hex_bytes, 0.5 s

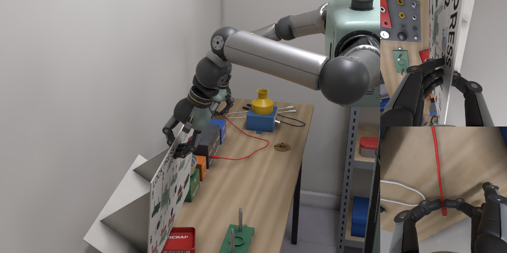R 95 1027 2178, -7 99 9, -84 -1 -55, 2, tips 0 -12 129, 23 82 143, 0 7 130, -23 87 141. L -58 656 1206, -40 91 10, -88 -41 23, 0, tips 0 10 145, 23 -7 146, 0 -6 146, -23 -6 146. Base. Camera 1056, -2 44 90, 100 4 0

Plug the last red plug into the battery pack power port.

8387B66DF7F0775783FFF80084A7D880081B7F28007917B98008037F37FF804803800800800FFF800800800800800800800800800800800800800800800
